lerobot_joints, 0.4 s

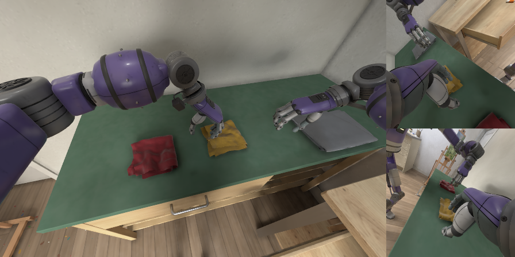R joints 76 61 -52 69 123 -88 -87, 475 -325 279, -1 23 -97, 2 97 23, 51, tips 15 14 124, 21 80 125, 4 80 125, -13 80 122. L joints 99 23 -83 96 87 -70 -19, 450 -33 280, 0 22 -98, -2 98 22, 53, tips 15 -13 125, 21 -81 125, 4 -81 126, -13 -82 121. Torso joints 474. Base. Head 0 49. Camera 143 0 652, 66 0 -75, 0 -100 0
{"right_j1.pos": 76.0, "right_j2.pos": 61.0, "right_j3.pos": -51.9, "right_j4.pos": 68.8, "right_j5.pos": 122.8, "right_j6.pos": -88.3, "right_j7.pos": -87.3, "right_grip.pos": 53, "right_thumb_x.pos": 14.8, "right_thumb_y.pos": 13.8, "right_thumb_z.pos": 124.4, "right_index_x.pos": 21.3, "right_index_y.pos": 79.6, "right_index_z.pos": 125.4, "right_middle_x.pos": 3.9, "right_middle_y.pos": 79.7, "right_middle_z.pos": 125.0, "right_ring_x.pos": -12.9, "right_ring_y.pos": 80.1, "right_ring_z.pos": 121.6, "left_j1.pos": 99.3, "left_j2.pos": 23.4, "left_j3.pos": -82.6, "left_j4.pos": 95.5, "left_j5.pos": 87.4, "left_j6.pos": -70.3, "left_j7.pos": -18.7, "left_grip.pos": 55, "left_thumb_x.pos": 14.8, "left_thumb_y.pos": -12.9, "left_thumb_z.pos": 124.7, "left_index_x.pos": 21.1, "left_index_y.pos": -81.0, "left_index_z.pos": 125.5, "left_middle_x.pos": 3.8, "left_middle_y.pos": -81.2, "left_middle_z.pos": 125.5, "left_ring_x.pos": -12.7, "left_ring_y.pos": -81.6, "left_ring_z.pos": 121.4, "t1.pos": 473.5, "forward.pos": 0.0, "left.pos": 0.0, "turn_left.pos": 0.0, "pan.pos": 0.0, "tilt.pos": 48.8}

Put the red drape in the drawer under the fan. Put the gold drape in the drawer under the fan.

{"right_j1.pos": 75.9, "right_j2.pos": 61.1, "right_j3.pos": -51.8, "right_j4.pos": 68.9, "right_j5.pos": 122.8, "right_j6.pos": -88.2, "right_j7.pos": -87.4, "right_grip.pos": 53, "right_thumb_x.pos": 14.9, "right_thumb_y.pos": 13.7, "right_thumb_z.pos": 124.4, "right_index_x.pos": 21.3, "right_index_y.pos": 79.2, "right_index_z.pos": 125.4, "right_middle_x.pos": 3.9, "right_middle_y.pos": 79.3, "right_middle_z.pos": 124.8, "right_ring_x.pos": -12.8, "right_ring_y.pos": 79.8, "right_ring_z.pos": 121.7, "left_j1.pos": 99.3, "left_j2.pos": 23.3, "left_j3.pos": -82.7, "left_j4.pos": 95.5, "left_j5.pos": 87.4, "left_j6.pos": -70.4, "left_j7.pos": -18.7, "left_grip.pos": 56, "left_thumb_x.pos": 14.9, "left_thumb_y.pos": -12.7, "left_thumb_z.pos": 124.7, "left_index_x.pos": 21.0, "left_index_y.pos": -80.8, "left_index_z.pos": 125.5, "left_middle_x.pos": 3.8, "left_middle_y.pos": -80.9, "left_middle_z.pos": 125.6, "left_ring_x.pos": -12.6, "left_ring_y.pos": -81.4, "left_ring_z.pos": 121.4, "t1.pos": 473.5, "forward.pos": 9.6, "left.pos": 8.2, "turn_left.pos": 9.7, "pan.pos": 0.1, "tilt.pos": 48.8}
